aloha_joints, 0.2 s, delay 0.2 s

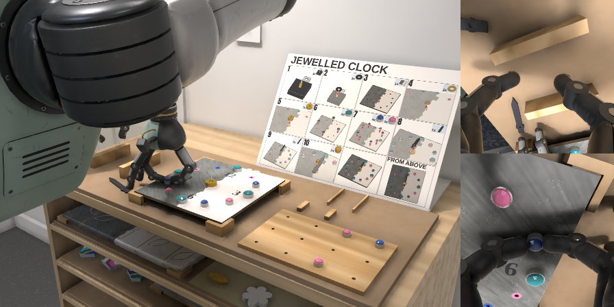R joints 100 -4 -110 92 -69 10 76, 448 85 37, -1 -1 -100, -34 94 0, 11, tips 0 -17 128, 23 78 145, 0 12 130, -23 78 145. L joints 119 51 -128 111 -70 12 -60, 494 313 91, 0 0 -100, 91 -42 0, 33, tips 0 26 145, 23 -101 131, 0 -25 147, -23 -102 129. Torso joints 706. Base. Camera -210 -577 465, 75 56 -36, 59 -80 -1
[2.081, 0.896, -2.236, 1.930, -1.223, 0.201, -1.042, 0.26, 0.000, 0.026, 0.145, 0.023, -0.101, 0.131, 0.000, -0.025, 0.147, -0.023, -0.102, 0.129, 1.749, -0.068, -1.917, 1.603, -1.211, 0.170, 1.323, 0.09, 0.000, -0.017, 0.128, 0.023, 0.078, 0.145, 0.000, 0.012, 0.130, -0.023, 0.078, 0.145, 0.706, 0.000, 0.000, 0.000]

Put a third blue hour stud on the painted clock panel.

[2.081, 0.896, -2.236, 1.930, -1.223, 0.201, -1.042, 0.26, 0.000, 0.027, 0.145, 0.023, -0.104, 0.128, 0.000, -0.025, 0.147, -0.023, -0.103, 0.129, 1.748, -0.064, -1.914, 1.610, -1.208, 0.159, 1.335, 0.07, 0.000, -0.017, 0.127, 0.023, 0.078, 0.145, 0.000, 0.011, 0.130, -0.023, 0.077, 0.145, 0.706, 0.000, 0.000, 0.000]
